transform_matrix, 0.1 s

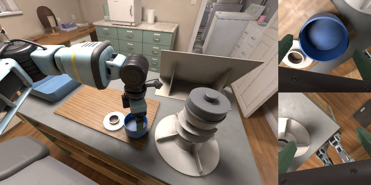R 438 -332 309, 0 0 -100, -57 -82 0, 110. L 444 144 109, -1 1 -100, -81 -58 0, 110. Base. Head 23 42. Camera 206 32 473, 69 28 -67, 38 -92 0
right matrix: 0.820 -0.573 0.001 0.438 -0.573 -0.820 -0.001 -0.332 0.002 0.001 -1.000 0.309; gripper: 0.110
left matrix: 0.582 -0.813 -0.008 0.444 -0.813 -0.582 0.006 0.144 -0.009 0.003 -1.000 0.109; gripper: 0.110
base: 0.000 0.000 0.000
head: 0.393 0.733

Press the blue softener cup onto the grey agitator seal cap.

right matrix: 0.820 -0.573 0.001 0.439 -0.573 -0.820 -0.001 -0.332 0.002 0.001 -1.000 0.308
left matrix: 0.582 -0.813 -0.009 0.444 -0.813 -0.582 0.007 0.146 -0.011 0.003 -1.000 0.092
